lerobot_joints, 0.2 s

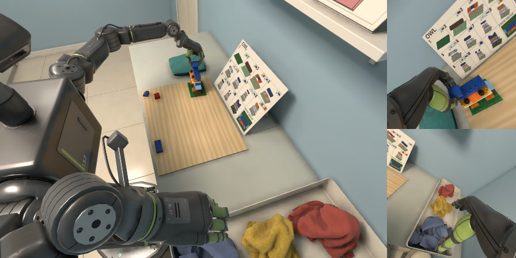R joints 3 124 27 128 -74 64 -128, 370 -261 414, 0 0 -100, 100 0 0, 96, tips 15 -12 123, 21 106 124, 4 106 125, -13 107 122, -28 104 102. L joints 65 76 -67 67 92 -51 -12, 520 581 171, 0 0 -100, -100 -2 0, 26, tips 15 -26 124, 24 -67 125, 6 -67 125, -10 -42 56, -22 -42 51. Torso joints 436. Base. Camera 377 -349 820, 7 59 -80, 99 -16 -3
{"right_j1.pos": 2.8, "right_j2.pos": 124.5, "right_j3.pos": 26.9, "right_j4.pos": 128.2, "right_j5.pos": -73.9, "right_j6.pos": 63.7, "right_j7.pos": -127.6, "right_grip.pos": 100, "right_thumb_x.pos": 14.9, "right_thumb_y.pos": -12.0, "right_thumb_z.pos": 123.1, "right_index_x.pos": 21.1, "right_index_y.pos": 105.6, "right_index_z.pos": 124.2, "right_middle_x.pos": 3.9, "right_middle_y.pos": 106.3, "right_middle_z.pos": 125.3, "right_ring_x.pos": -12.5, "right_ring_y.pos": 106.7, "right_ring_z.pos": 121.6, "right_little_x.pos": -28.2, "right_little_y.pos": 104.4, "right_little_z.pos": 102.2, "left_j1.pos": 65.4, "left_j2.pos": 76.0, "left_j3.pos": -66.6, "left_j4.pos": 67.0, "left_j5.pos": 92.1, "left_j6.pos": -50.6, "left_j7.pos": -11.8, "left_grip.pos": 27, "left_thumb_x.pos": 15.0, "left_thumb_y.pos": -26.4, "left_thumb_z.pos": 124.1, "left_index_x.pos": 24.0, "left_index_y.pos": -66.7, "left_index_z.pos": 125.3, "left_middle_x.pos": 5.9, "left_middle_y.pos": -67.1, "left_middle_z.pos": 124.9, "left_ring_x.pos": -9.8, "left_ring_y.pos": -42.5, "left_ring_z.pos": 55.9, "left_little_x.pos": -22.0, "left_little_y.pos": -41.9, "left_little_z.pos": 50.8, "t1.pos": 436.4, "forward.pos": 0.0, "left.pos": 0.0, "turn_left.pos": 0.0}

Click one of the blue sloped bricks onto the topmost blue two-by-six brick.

{"right_j1.pos": 2.8, "right_j2.pos": 124.5, "right_j3.pos": 26.9, "right_j4.pos": 128.2, "right_j5.pos": -73.9, "right_j6.pos": 63.7, "right_j7.pos": -127.6, "right_grip.pos": 100, "right_thumb_x.pos": 14.9, "right_thumb_y.pos": -12.0, "right_thumb_z.pos": 123.1, "right_index_x.pos": 21.1, "right_index_y.pos": 105.6, "right_index_z.pos": 124.2, "right_middle_x.pos": 3.9, "right_middle_y.pos": 106.3, "right_middle_z.pos": 125.3, "right_ring_x.pos": -12.6, "right_ring_y.pos": 106.7, "right_ring_z.pos": 121.6, "right_little_x.pos": -28.2, "right_little_y.pos": 104.3, "right_little_z.pos": 102.2, "left_j1.pos": 65.0, "left_j2.pos": 76.0, "left_j3.pos": -66.7, "left_j4.pos": 66.9, "left_j5.pos": 92.2, "left_j6.pos": -50.3, "left_j7.pos": -11.1, "left_grip.pos": 11, "left_thumb_x.pos": 19.1, "left_thumb_y.pos": -58.6, "left_thumb_z.pos": 111.4, "left_index_x.pos": 21.8, "left_index_y.pos": -49.9, "left_index_z.pos": 119.4, "left_middle_x.pos": 5.3, "left_middle_y.pos": -52.3, "left_middle_z.pos": 118.9, "left_ring_x.pos": -10.0, "left_ring_y.pos": -41.9, "left_ring_z.pos": 56.2, "left_little_x.pos": -21.7, "left_little_y.pos": -41.9, "left_little_z.pos": 50.8, "t1.pos": 436.4, "forward.pos": 0.0, "left.pos": -0.1, "turn_left.pos": 0.0}
